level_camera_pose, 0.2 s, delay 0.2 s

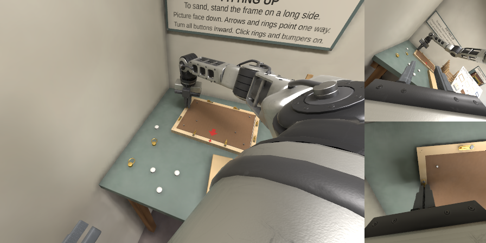R 25 504 598, 0 100 0, 97 0 -25, 2. L -191 388 71, 37 0 93, 78 -55 -31, 49. Base. Head -47 46. Camera 539, 0 72 70, 100 0 0
R506626399500600500597500475002 L452597268537500593578445469049 B500500500 E500500

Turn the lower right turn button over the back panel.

R510626400500600500578500563000
